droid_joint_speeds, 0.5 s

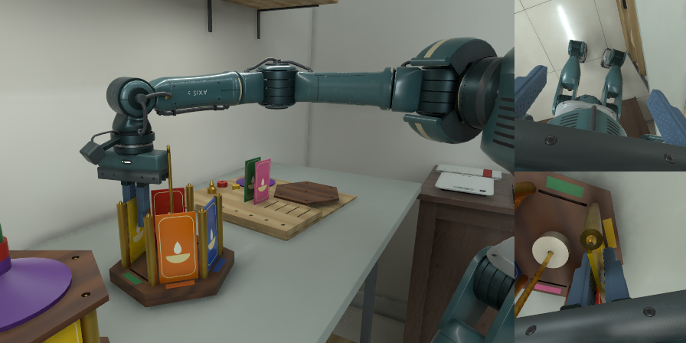R joints 92 50 -95 62 -88 86 -38, 567 -415 96, 2 -1 -100, 76 -65 3, 10. L joints 154 11 -113 77 -29 101 -121, 352 26 451, 0 0 -100, 0 -100 0, 110. Torso joints 377. Base. Camera 677 224 345, -46 -85 -26, -88 48 1

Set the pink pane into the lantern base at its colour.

[0.09, 0.00, 0.02, 0.00, 0.01, 0.10, 0.00, 0.84, 0.00, 0.00, 0.00, 0.00, 0.00, 0.00, 0.00, 0.00, 0.000, 0.000, 0.000, 0.000]
